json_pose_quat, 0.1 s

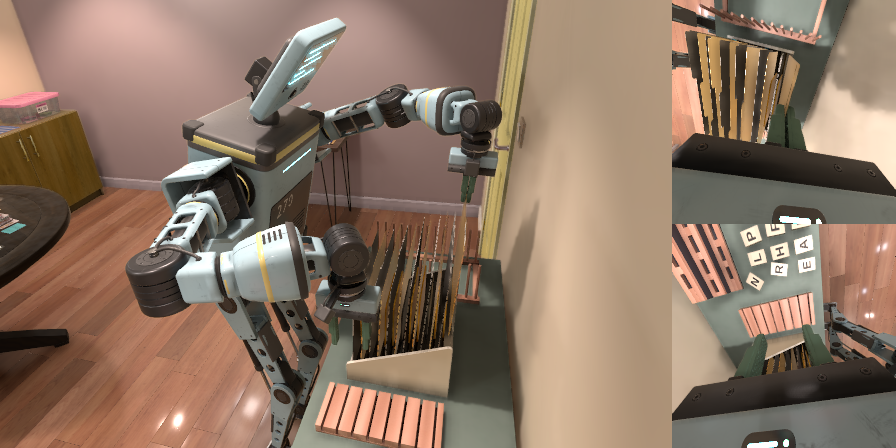R 419 -416 1075, 1 1 -100, -99 -10 -1, 50. L 569 51 1181, -6 1 -100, 99 9 -6, 2. Base. Camera 647 -995 1686, -34 80 -49, 93 36 -5
{"right": {"position": [0.419, -0.416, 1.075], "rotation": [0.006, -0.743, 0.669, 0.002], "gripper": 0.050}, "left": {"position": [0.569, 0.051, 1.181], "rotation": [0.025, -0.674, -0.738, 0.019], "gripper": 0.002}, "base": [0.000, 0.000, 0.000]}

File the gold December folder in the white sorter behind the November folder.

{"left": {"position": [0.570, 0.051, 1.149], "rotation": [0.024, -0.674, -0.738, 0.019], "gripper": 0.000}}
